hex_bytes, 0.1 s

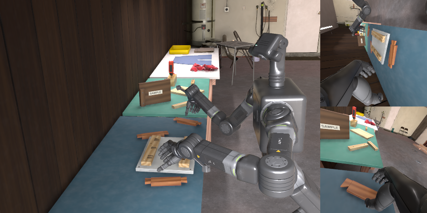R 161 759 1996, -27 95 16, 52 0 85, 57, tips 15 11 124, 21 83 125, 4 83 125, -12 83 122, -28 85 109. L -14 648 1139, -72 67 19, -25 0 -97, 62, tips 15 -8 124, 21 -85 125, 4 -86 126, -12 -85 122, -28 -87 109. Base. Camera 842, -1 34 94, 100 4 0

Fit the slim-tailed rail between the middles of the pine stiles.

80080580580080080068B8008008008008008008008008008008008008008008008008058038008008005A6800800800800800800800800800800800800800800800800800800
